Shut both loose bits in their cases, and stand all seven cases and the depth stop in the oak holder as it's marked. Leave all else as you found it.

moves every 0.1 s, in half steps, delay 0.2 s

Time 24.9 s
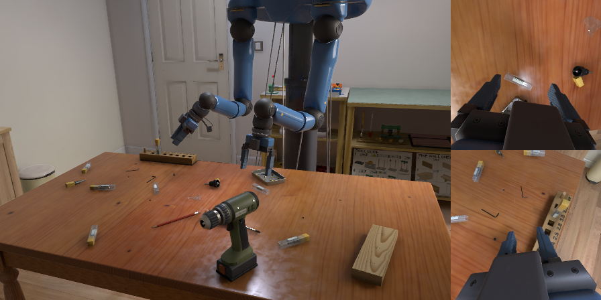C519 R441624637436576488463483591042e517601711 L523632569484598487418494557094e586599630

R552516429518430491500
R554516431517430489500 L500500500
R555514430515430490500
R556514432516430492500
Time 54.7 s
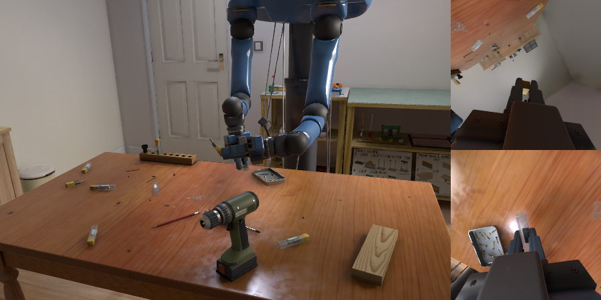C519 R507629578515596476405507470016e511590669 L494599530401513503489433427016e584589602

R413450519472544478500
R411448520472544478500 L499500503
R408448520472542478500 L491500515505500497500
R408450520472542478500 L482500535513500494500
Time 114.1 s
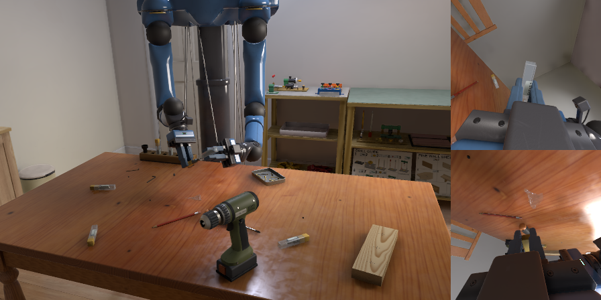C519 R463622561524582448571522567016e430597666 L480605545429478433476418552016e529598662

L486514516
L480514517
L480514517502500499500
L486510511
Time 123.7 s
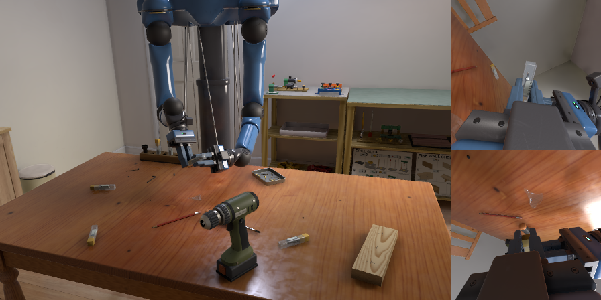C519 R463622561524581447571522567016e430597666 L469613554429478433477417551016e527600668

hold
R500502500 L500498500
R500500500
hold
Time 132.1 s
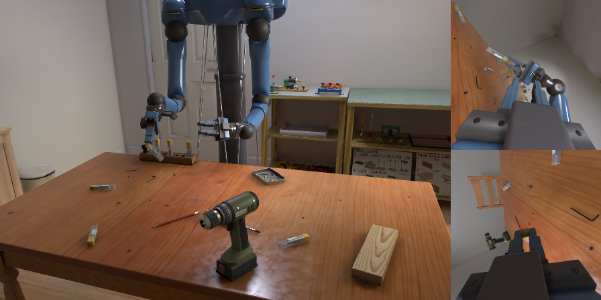C519 R416607604488555417479580556016e432598729 L468605631414477454492418556028e542600732

R446464621517490569500
R458476628524486565500
R471494631533480560500
R487514633540472553500
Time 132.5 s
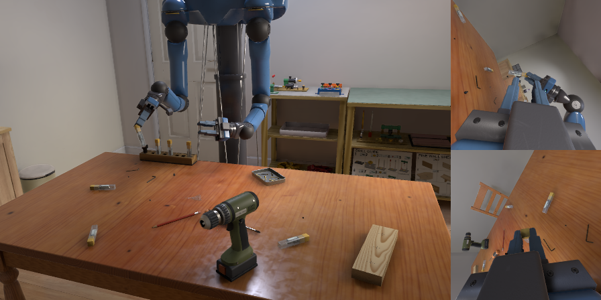C519 R403598630467551421438552559016e435601748 L468605631414477454492418556028e542600732

R508536630543462542500
R524554622545454531500
R532564596539458521500
R531568565528466511500
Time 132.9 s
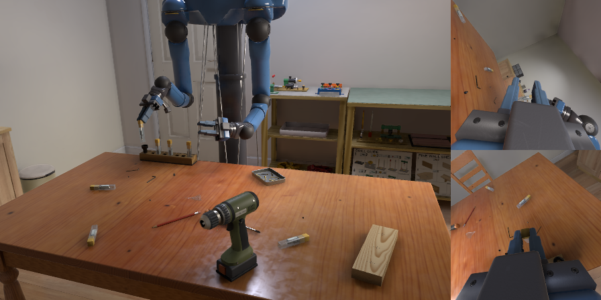C519 R404605658469563429412510547016e440599771 L468605631414477454492418556028e542600732

R520558535517480504500
R506540510
R500522500
R500506500
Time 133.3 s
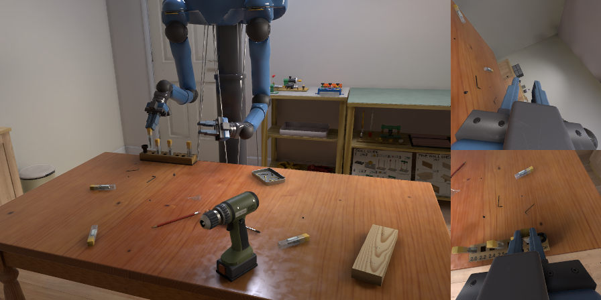C519 R408617667476571433406500533016e444597780 L468605631414477454492418556028e542600732

hold
hold
hold
R503506498
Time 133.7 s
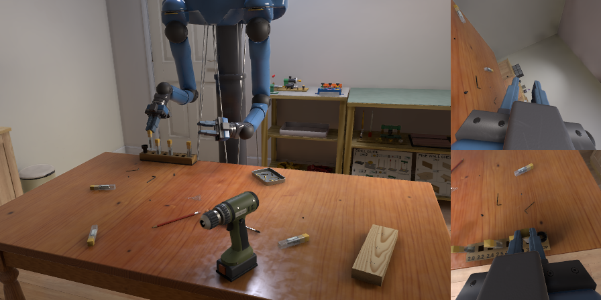C519 R408618667476571433406500533016e444597780 L468605631414477454492418556028e542600732

R506512499501498497500
R504514500
R502512499
R500516500
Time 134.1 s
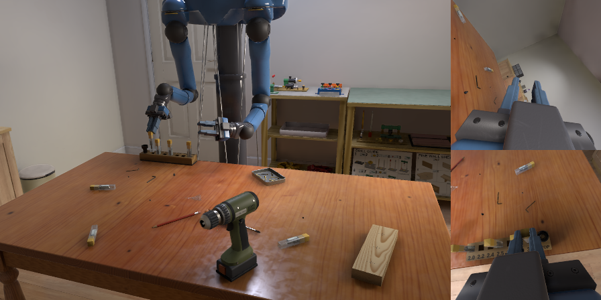C519 R409620667478571433405501533016e444597780 L468605631414477454492418556028e542600732

R501518502
R501512502
hold
hold
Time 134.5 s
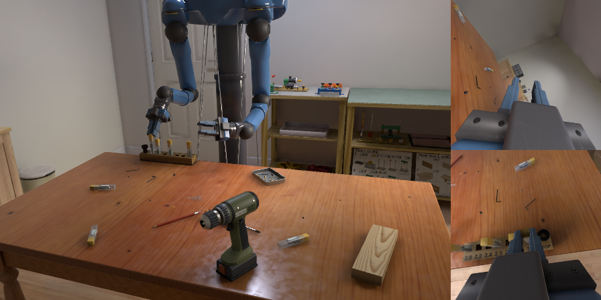C519 R409623667478571433405501533016e444596781 L468605631414477454492418556028e542600732

hold
R500512500
R500522500503500501500
R500520500
R500514500500500500510
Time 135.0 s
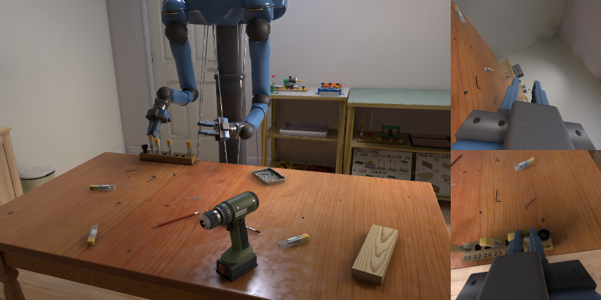C519 R409625667478571433405501533016e444596781 L468605631414477454492418556028e542600732

R501508502500500500505
hold
R500498500
R501496502
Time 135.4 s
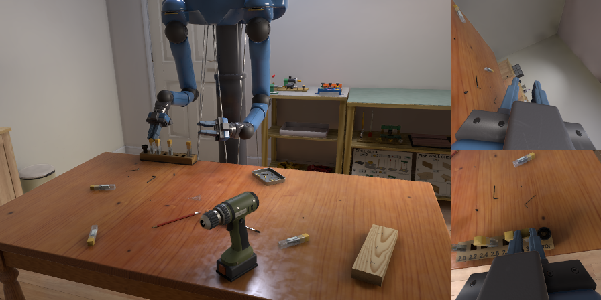C519 R409628667477571434405500533018e444596782 L468605631414477454492418556028e542600732

R504488510
R507478519
R510468527
R510464531500502496500
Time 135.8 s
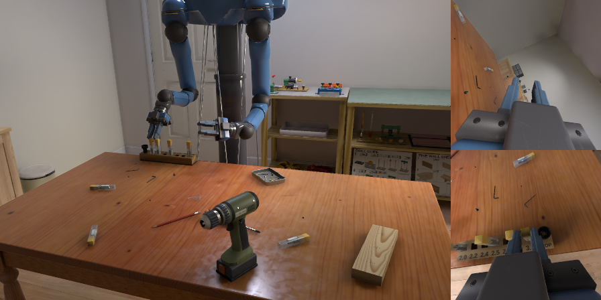C519 R409626668477571434405500533021e444595784 L468605631414477454492418556028e542600732

R499470522500508486500
R486480504501516471513
R464498480507528455500
R444514464515538445500
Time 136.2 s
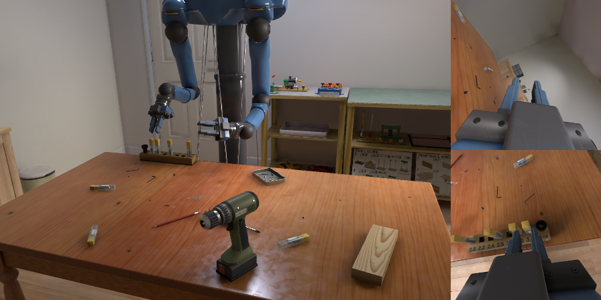C519 R410619673480573435407508537021e447595783 L468605631414477454492418556028e542600732

R430526459522544444500
R421530464528548447500
R414528471532552449500
R411526478535552450500
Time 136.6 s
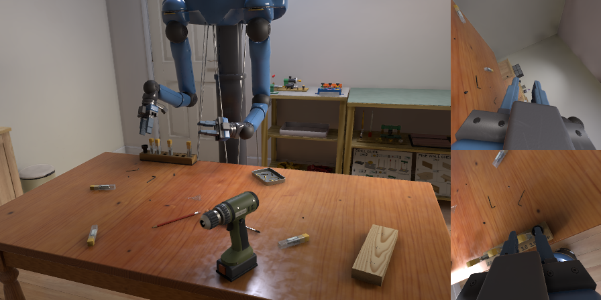C519 R397623666495586449431534564034e438601756 L468605631414477454492418556028e542600732

R409526484536552452500
R408524489537552453500
R410524495536548456500
R413524500533544458500
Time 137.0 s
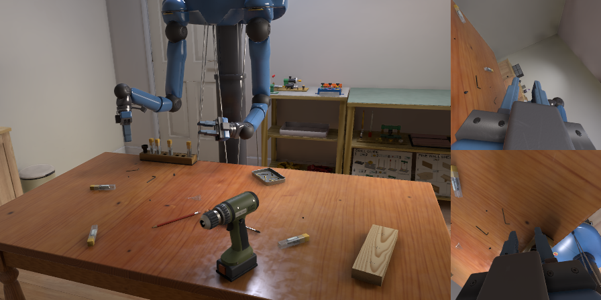C519 R377629661514595472477531592034e417597732 L468605631414477454492418556028e542600732

R420524508527540460500
R429524511522536463500
R447520510517526471500
R467512507510516482500
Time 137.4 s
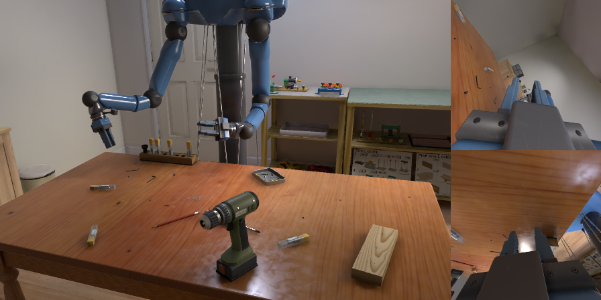C519 R359634661538591486515509598034e395585720 L468605631414477454492418556028e542600732

R484506505504508491500
hold
R501502502
hold
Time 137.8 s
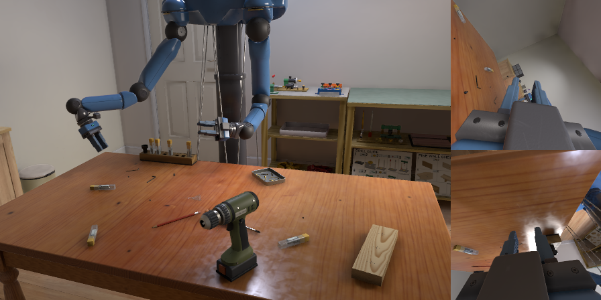C519 R352637662549586487526500596034e388580717 L468605631414477454492418556028e542600732

hold
hold
hold
B504499503
B510499508
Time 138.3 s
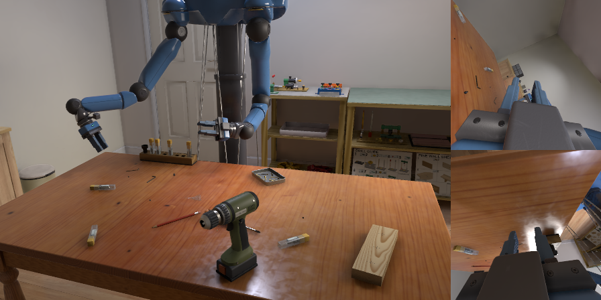C519 R352637663548587487526500597034e388580717 L468605631414477454492418556028e542600732

B517498514
B522498518
B527497522
B531497525
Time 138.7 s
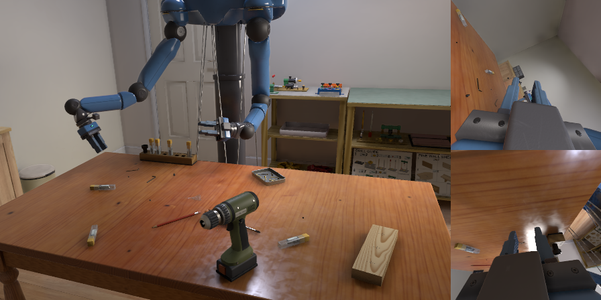C519 R353636654549587488523500597034e387580707 L470604626416477452490418556028e540600728

B534496527
B536497529
B536497530
B536497529
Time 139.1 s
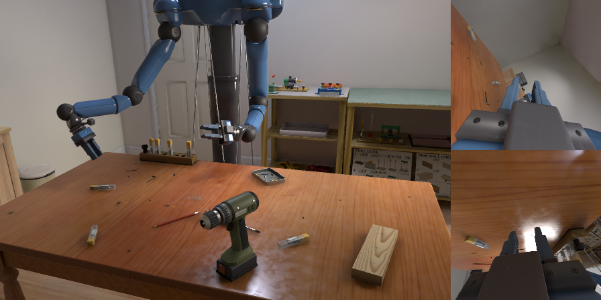C519 R355637630549587492515500599034e385580685 L474605611420477445486418555028e536600718

B534496528
B532497526
B528497523
R501498502500502500500 B524497520
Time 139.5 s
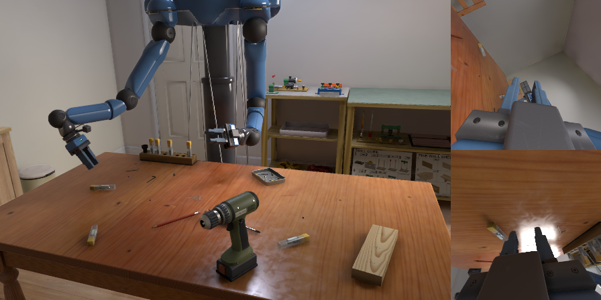C519 R361637603550587497506500600034e385580662 L480605595425477438481417553028e533600708

B518498516
R499496503500500500500 B513499511
R500496504 B507499505
hold
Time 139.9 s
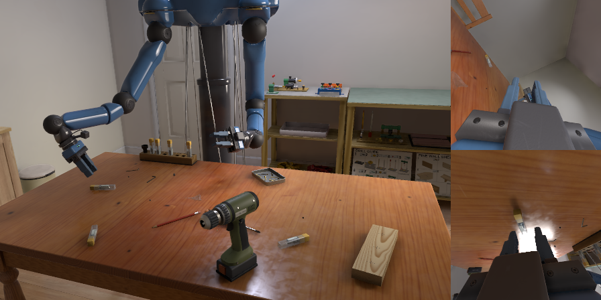C519 R365637587550587500502499600034e386580649 L485605585428477434478417552028e532600702

hold
hold
hold
hold
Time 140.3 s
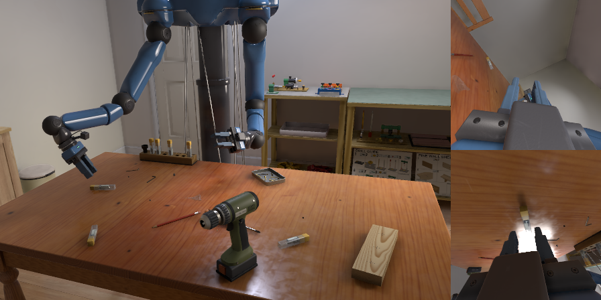C519 R366637586550587500501499600034e386580648 L486605585429477434478418552028e531600702

hold
hold
hold
hold
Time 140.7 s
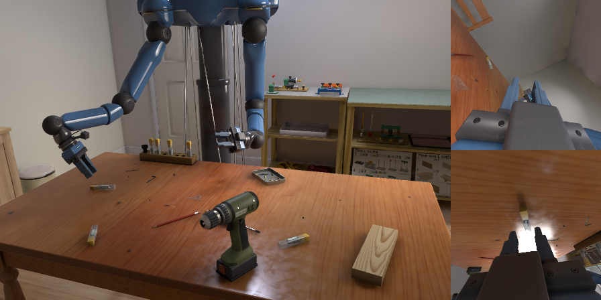C519 R366637586550587500501499600034e386580648 L486605585429477434478418552028e531600702

R498510501
R498522501
R497532502
R498538504
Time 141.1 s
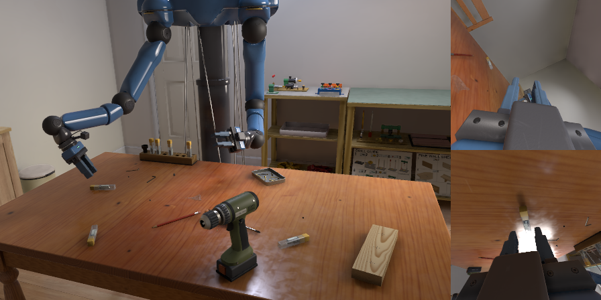C519 R365638586550587500501499600034e386580648 L486605585429477434478418552028e531600702

R499538503
R498532501497500499500
R499526498
R500522500
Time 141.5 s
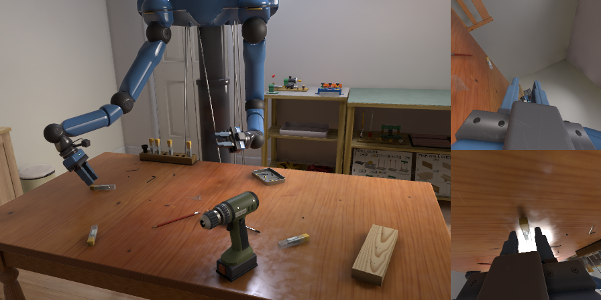C519 R365646587550586500501500600034e385578647 L486605585429477434478418552028e531600702

R501512502
R500504500
R500500500
R500498500501500502478
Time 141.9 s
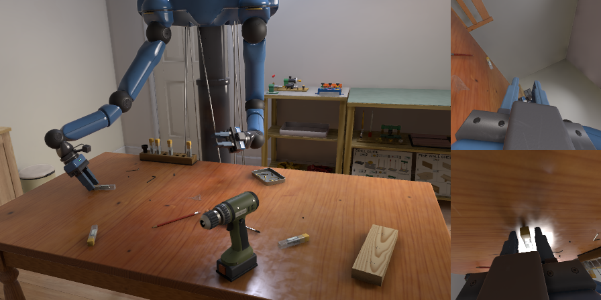C519 R365650587550586499501500600034e384578647 L486605585429477434478418552028e531600702

hold
hold
hold
hold
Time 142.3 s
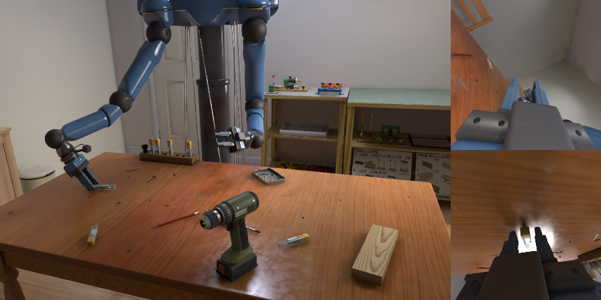C519 R365650587550587500501500600025e384578646 L486605585429477434478418552028e531600702

hold
hold
hold
R500494500 L515500490499494494506
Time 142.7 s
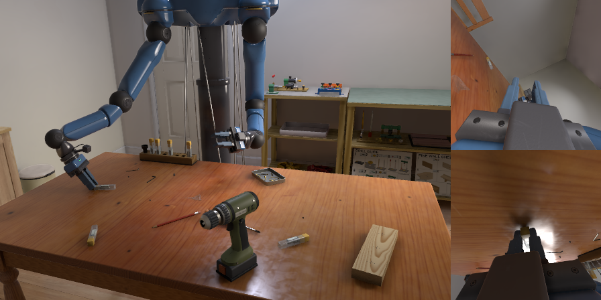C519 R365650587550587500501500600017e384578646 L486605585429477434478418552028e531600702

R500490500 L533502477496488486500
R500484500 L561502462491478475500
R500480500 L586502449487470464500
R501480502 L606504443487468456500
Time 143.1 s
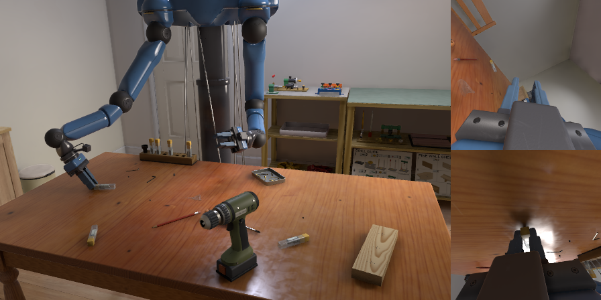C519 R365649587550587500501500600017e385578647 L491605582431481430468421552033e530600701

R501480502 L616504444487468454500
R499478498 L622504450488470451500
R498478497 L624502457490474450500
R497476495496500500500 L629502464493478448500
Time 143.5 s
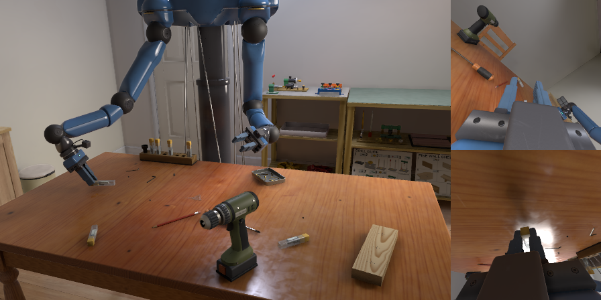C519 R365644587550587500501500600017e386579648 L515606570446494416433443547034e528601695

R495474489492500503500 L629504469495480447500
R492476484490500506500 L629504476496484448500
R488480477488500507500 L631504484500486451500
R485484472484500508500 L631504491504488450500
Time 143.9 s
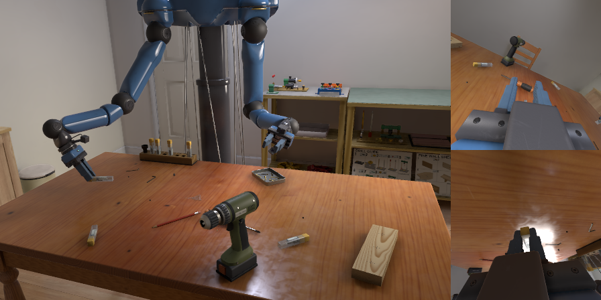C519 R364639585548587496501504600017e386580649 L543607563460508409410477537034e531601686

R480486468480500510500 L630504496506490449500
R480486468480502510500 L630504504508494453500
R480484468481502512500 L630502511512496455500
R480484468481500512500 L629502518515496455500
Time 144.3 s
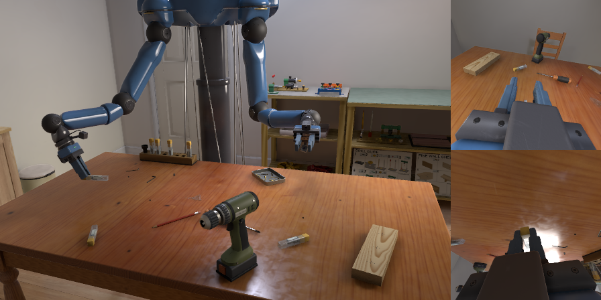C519 R360636578542589485500517599017e386580649 L572608561473524407405512530034e539601677

R482482467481500512500 L628502524516496457500
R480478468480500513500 L628502531517498459500
R481478469480500513500 L625500537519500462500
R482478471483500511500 L622500544520500464500
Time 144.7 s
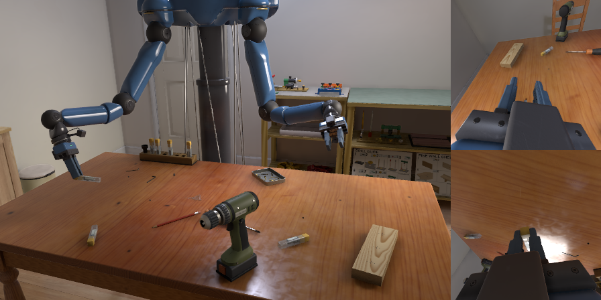C519 R356632571534590472499531595017e387581649 L601608566486541410413539531034e551598670

R484480475485500510500 L621498549521500466500
R488486484490502506500 L619496558525502468500
R493492493495502503500 L616494564527502471500
L610494570528504473500
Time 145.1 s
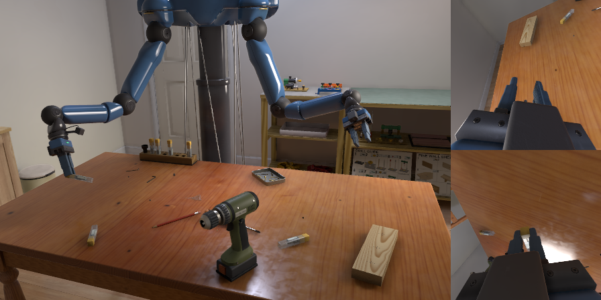C519 R352628565527588461496542591017e387581650 L628608577498557418426555539034e564593666

L606492575529504475500
L604490579529504479500
L600488584532506483500
L593486593533508484500
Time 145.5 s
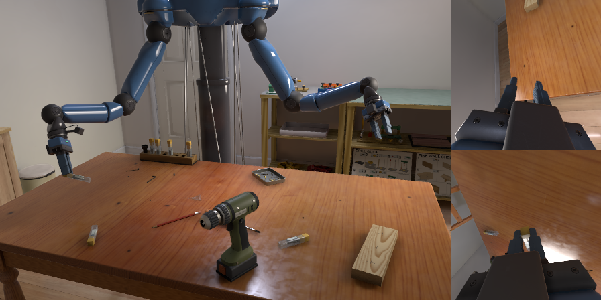C519 R352627564526587459496543590017e387581650 L652607593509572431439558554034e579585665

L588484596534508486500
L582480600536508489500
L576478606536508494500
L569474610536508497500
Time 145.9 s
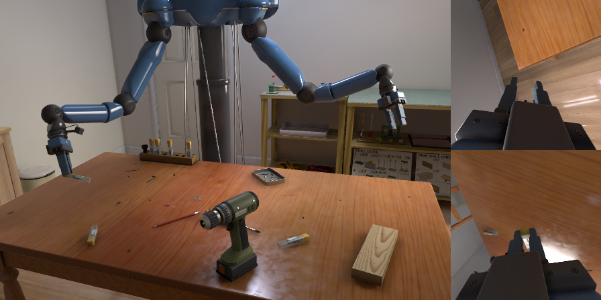C519 R352627564527587459496543590017e387581650 L672603614513586451449549571034e593574667

L563470612536508501500
L555466614536510505500
L546462615536510508500
L534462604532508510500
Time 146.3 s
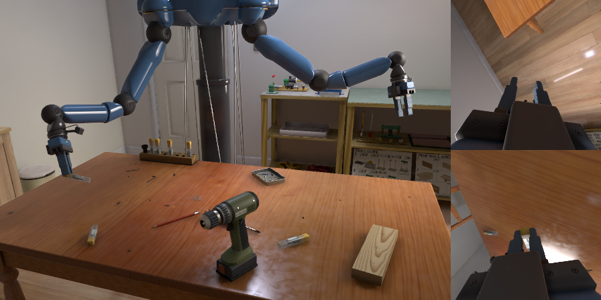C519 R352627564527587459496543590017e387581650 L687598639511596475455527585034e606559671

L524464587528506511500
L513472563520504509500
L506482536510502505500
L502492515
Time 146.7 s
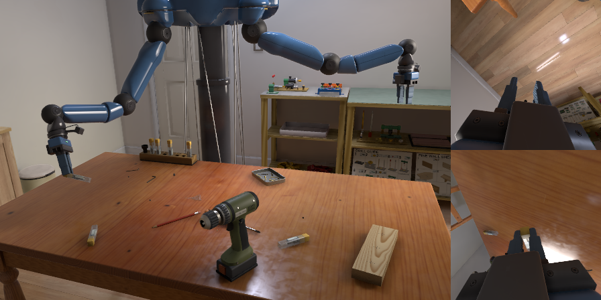C519 R352627564526587459496543590017e387581650 L693590660502600497459504591034e615544674

L500498504503500501500
hold
hold
hold
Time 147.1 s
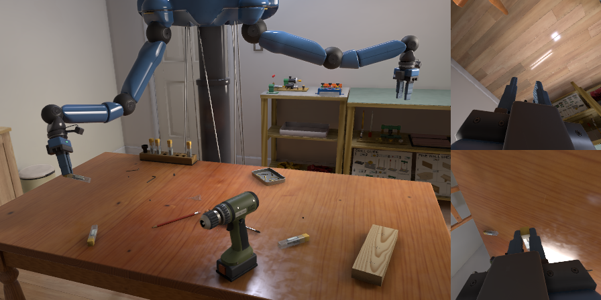C519 R352627564526587459496543590017e387581650 L694588663500600500459500591034e615542674

B500500497
B500501492
B500502485
B500503479
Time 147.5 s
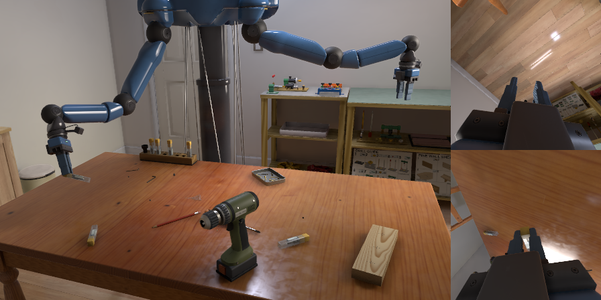C519 R350627566526587459497543590017e386581651 L693588661500600500460500592034e615542673

B501503473
B501504468
B501504462
B500505457
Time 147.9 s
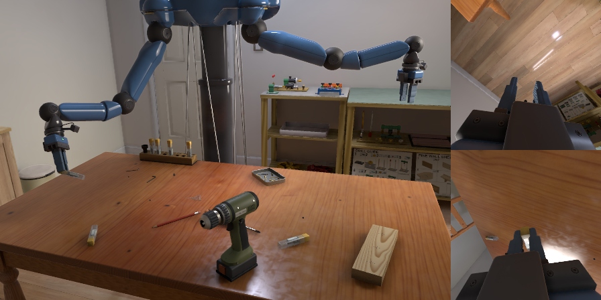C519 R341627576523587457504543590017e383581658 L690588644500600500468500595034e613542662

B501505452
B501506447
B501507442
B501507438
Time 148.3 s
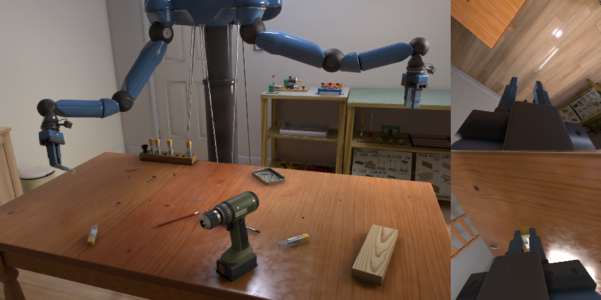C519 R325627597516587454517543589017e379581672 L680588613500600500482500598034e607542642

B502507435
B502508431
B501509427
R500500500498500501500 B501509424
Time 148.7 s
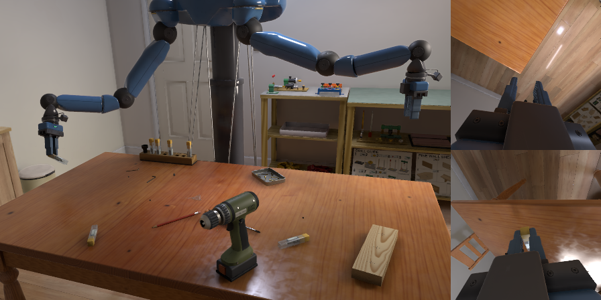C519 R308627629507587452535543583017e376581691 L660588573500600500502500600034e594542617

R500498500 B502509422
B502509420
B502509419
B502509417
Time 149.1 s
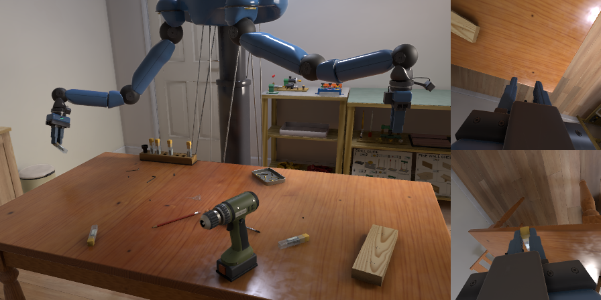C519 R298627670494587451553544572017e379581715 L626588533500600500526500597034e572542591

B502509417
B502509416
B501510416
B501510417
